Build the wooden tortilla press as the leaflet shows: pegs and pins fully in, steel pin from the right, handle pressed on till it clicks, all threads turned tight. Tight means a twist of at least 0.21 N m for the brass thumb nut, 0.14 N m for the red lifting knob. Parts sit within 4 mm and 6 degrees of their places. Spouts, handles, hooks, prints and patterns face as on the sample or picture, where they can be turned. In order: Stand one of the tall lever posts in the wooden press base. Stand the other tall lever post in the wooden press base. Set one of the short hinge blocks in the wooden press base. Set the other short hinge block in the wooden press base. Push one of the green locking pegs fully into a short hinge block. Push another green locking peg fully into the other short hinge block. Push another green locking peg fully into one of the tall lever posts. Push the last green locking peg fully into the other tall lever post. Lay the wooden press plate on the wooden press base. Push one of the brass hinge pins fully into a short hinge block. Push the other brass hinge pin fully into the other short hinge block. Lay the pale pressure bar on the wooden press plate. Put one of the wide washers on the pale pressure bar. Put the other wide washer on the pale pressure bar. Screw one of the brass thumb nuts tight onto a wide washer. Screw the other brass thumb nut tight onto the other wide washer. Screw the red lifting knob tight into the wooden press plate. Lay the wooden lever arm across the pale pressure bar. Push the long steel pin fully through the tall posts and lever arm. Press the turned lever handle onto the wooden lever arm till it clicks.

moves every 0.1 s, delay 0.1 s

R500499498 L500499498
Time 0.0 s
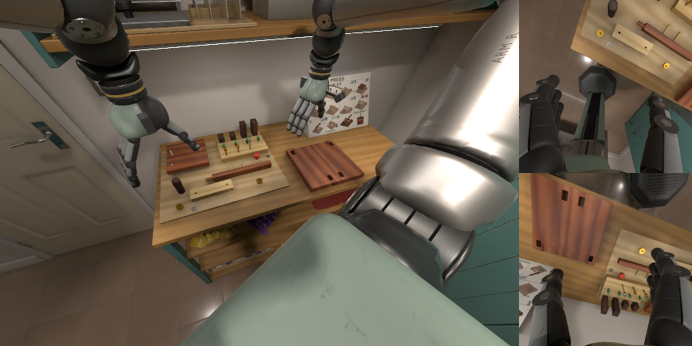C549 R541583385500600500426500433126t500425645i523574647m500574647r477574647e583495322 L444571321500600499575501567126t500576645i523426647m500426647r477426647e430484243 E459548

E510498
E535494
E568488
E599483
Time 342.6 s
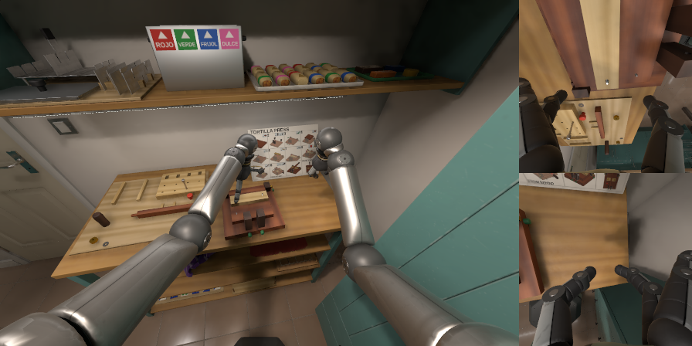C542 R566624389521592534594472517027t500477645i523601630m500522647r477601631e565616293 L472641385477597495503496400114t500567645i523397629m500436646r477397629e456600303 E500541

L447491498500514484500t500492500m500511500
L442498498502515487500t500493500m500511500
L442500499503516493500t500494500m500511500
L446502499502517497500t500494499m500511497
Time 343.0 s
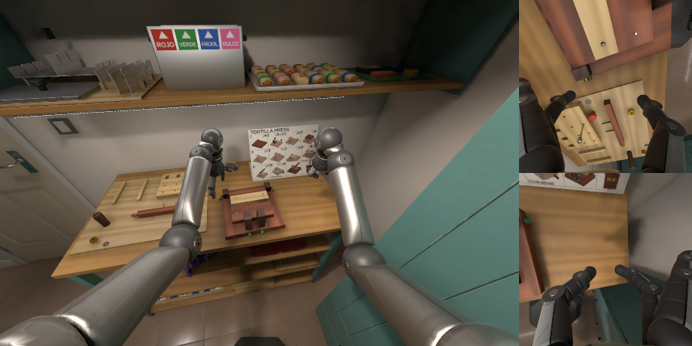C542 R566624389521592534594472517027t500477645i523601630m500522647r477601631e566616293 L450638384496600499480498402092t500558645i523397629m500449647r477397629e450607300 E500541

L452506499501518497500t500493499m500512492
L464508499501515497500t500492499m500511488
L477509499501510497500t500491498m500510487
L489506498501505499500t500491495m500510491
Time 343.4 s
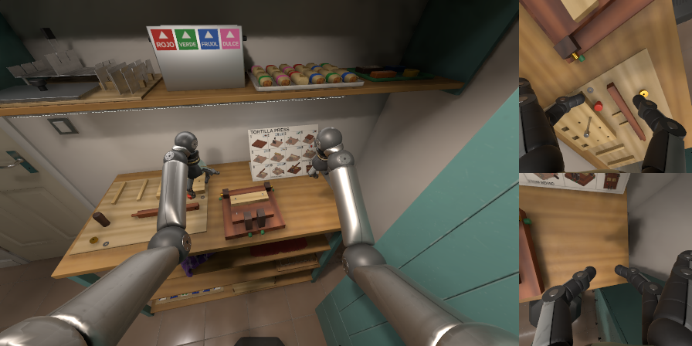C542 R566624389521592534594472517027t500477645i523601630m500522647r477601631e566616293 L432640385501600502458502409069t500550645i523397629m500464637r477397629e442608299 E500541

Lt500491492m500510496
Lt500491490m500503499
L501499499500500500500t500490488m500504500
Lt500490491m500503500
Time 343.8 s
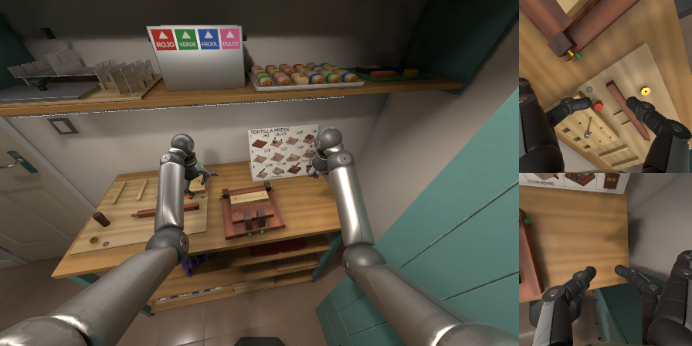C542 R566624389521592534594472517027t500477645i523601630m500522647r477601631e566616293 L430642384501600502455503411047t500538636i523397629m500473631r477397629e441609299 E500541

Lt500491495
Lt500493499 B502501500
Lt500501503i500501501m500507497r500501501 B510503500
Lt500497501i500500499m500501500r500499500 B522506501
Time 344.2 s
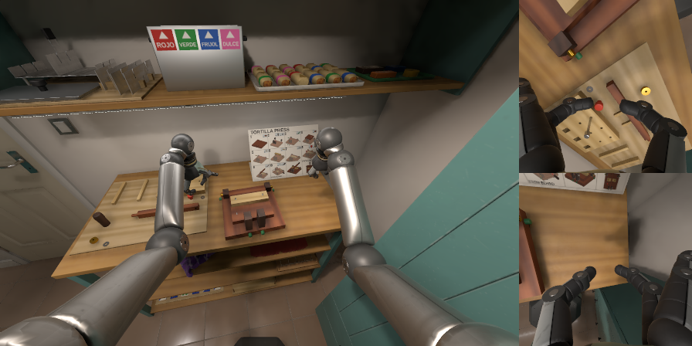C542 R566623389521592534594472517027t500477645i523601630m500522647r477601631e566616293 L430642385501600502455503411034t500528628i523397629m500476631r477397629e441609299 E500541

Lm500499501 B532509502
Lm500497501 B537511502
Li500498498 B536510502
Li500498498 B529508501
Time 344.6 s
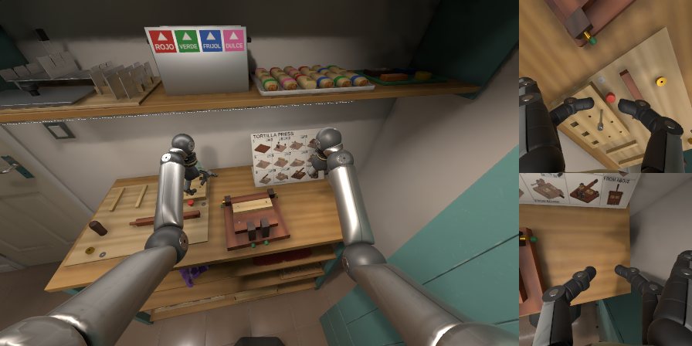C542 R566624390521592533594472518027t500477645i523601630m500522647r477601631e567616291 L430642385501600502455502411032t500526629i523401632m500477631r477398630e441608297 E500541

B516504501
hold
Li500498498
hold
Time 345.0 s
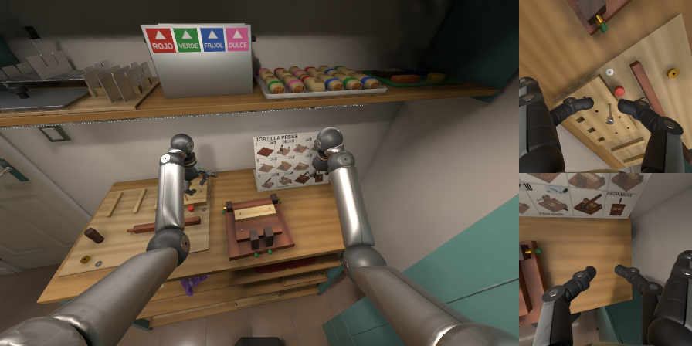C542 R566623388521592534594472517027t500477645i523601630m500522647r477601631e566617292 L430642383501600502455503411032t500526629i523402633m500476630r477398630e442609297 E500541

Li500495496
hold
hold
hold
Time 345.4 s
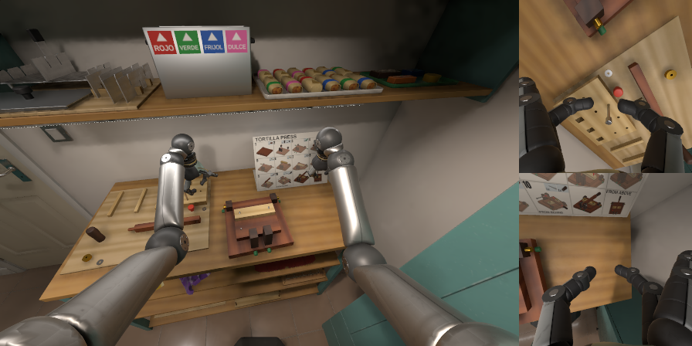C542 R566624389521592533594472518027t500477645i523601630m500522647r477601631e566616293 L430642385501600502455502411032t500526629i523400631m500476630r477398630e441609299 E500541

Li500498498
hold
hold
L500507499i500497498
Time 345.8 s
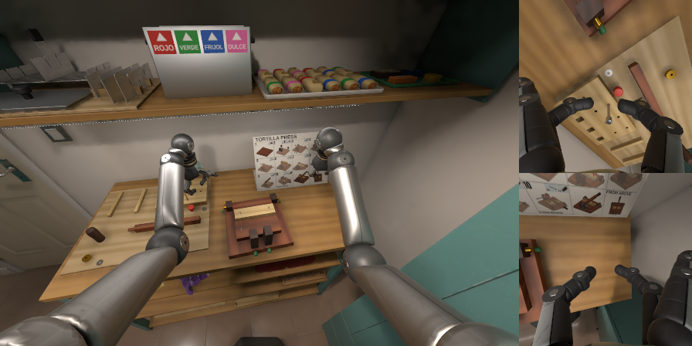C542 R566623389521592534594472517027t500477645i523601630m500522647r477601631e566616293 L430642384501600502455503411032t500526629i523399631m500476630r477398630e441609299 E500541

L499516499
L500530498i500498498
L500540498
L500547497
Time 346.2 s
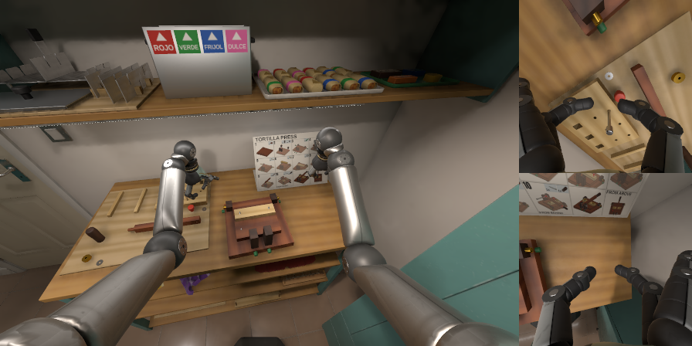C542 R566624389521592534594472517027t500477645i523601630m500522647r477601631e566616293 L430652384501600502455502411032t500526629i523397629m500476630r477398630e439611297 E500541

L500544498
L500535498
L500520499
L500509498
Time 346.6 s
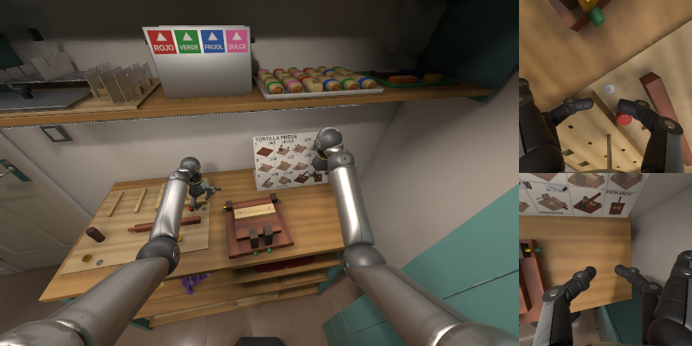C542 R566624389521592534594472517027t500477645i523601630m500522647r477601631e566616293 L430668384501600502455502411032t500526629i523397629m500476630r477398630e435614295 E500541

hold
hold
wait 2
L501499499
hold
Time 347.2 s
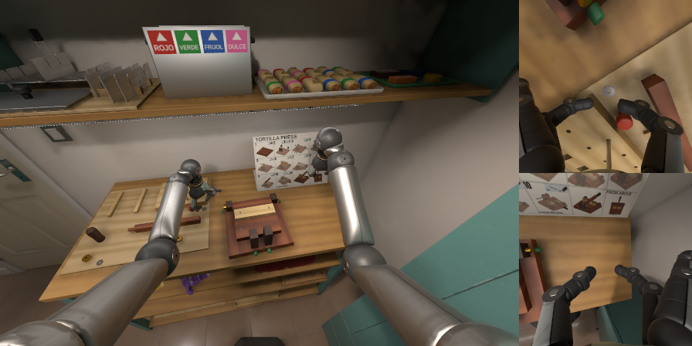C542 R566624389521592534594472517027t500477645i523601630m500522647r477601631e566616293 L430670384501600502455503411032t500526629i523397629m500476630r477398630e434614294 E500541

hold
L501498499
hold
hold
L500502498
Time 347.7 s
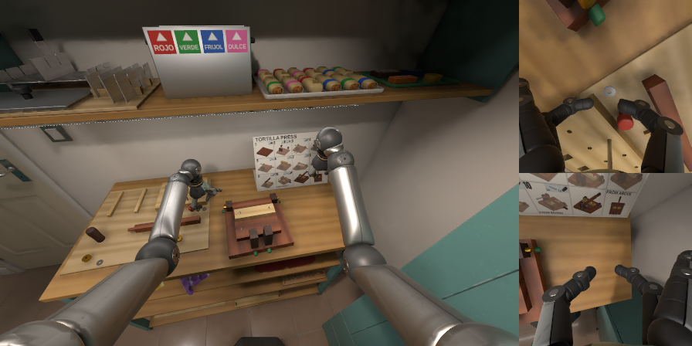C542 R566624389521592534594472517027t500477645i523601630m500522647r477601631e566616293 L430670384501600502455503411032t500526629i523397629m500476630r477398630e435614294 E500541

L499506497
L498511496
L498514497
L499512497
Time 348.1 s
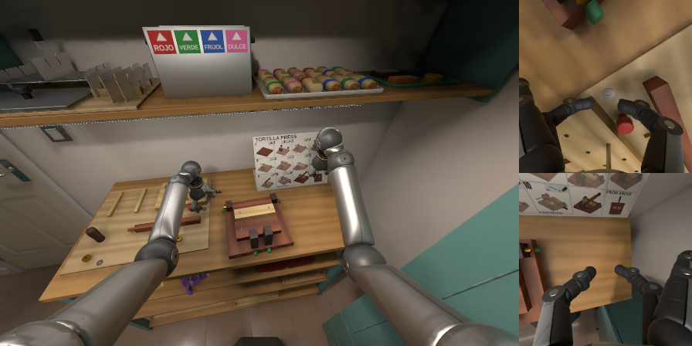C542 R566624389521592534594472517027t500477645i523601630m500522647r477601631e566616293 L430673384501600502455503411032t500526629i523397629m500476630r477398630e434615294 E500541

L499508498
hold
hold
hold
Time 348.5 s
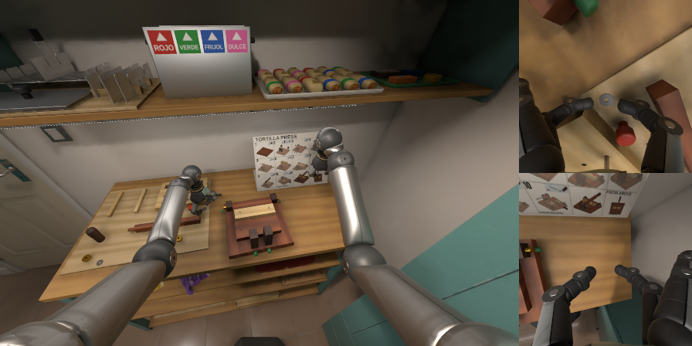C542 R566624389521592534594472517027t500477645i523601630m500522647r477601631e566616293 L429677383501600502455502411032t500526629i523397629m500476630r477398630e433615293 E500541

L500499498
L500500498
L500501499
L500503499
L500504499
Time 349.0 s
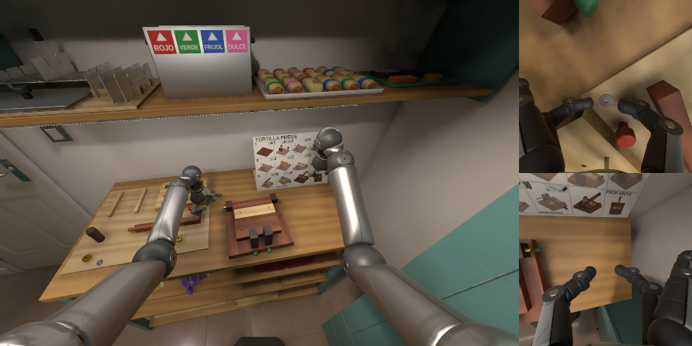C542 R566624389521592534594472517027t500477645i523601630m500522647r477601631e566616293 L429678383501600502455503411032t500526629i523397629m500476630r477398630e433615293 E500541

L500505498
L500499498
hold
hold
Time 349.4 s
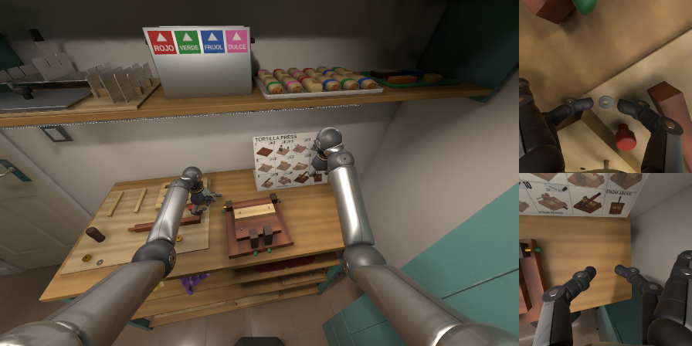C542 R566624389521592534594472517027t500477645i523601630m500522647r477601631e566616293 L429679383501600502455503411032t500525629i523397629m500476630r477398630e432615294 E500541

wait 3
L500499499
hold
Lm500499501
L500500499
Lt500501500
hold
hold
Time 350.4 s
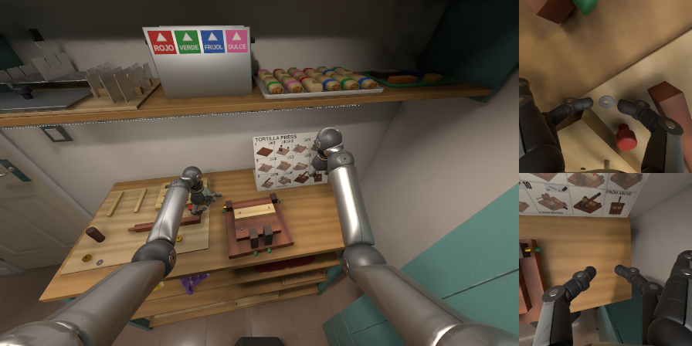C542 R566624389521592534594472517027t500477645i523601630m500522647r477601631e566616293 L429679384501600502455503411032t500526629i523397629m500476631r477398630e432615293 E500541

Lt500498500m500503500r500499499
L500501498t500495500m500505500
Lm500505500
L500500498m500505500
Lt500497500m500505500
Lm500505500
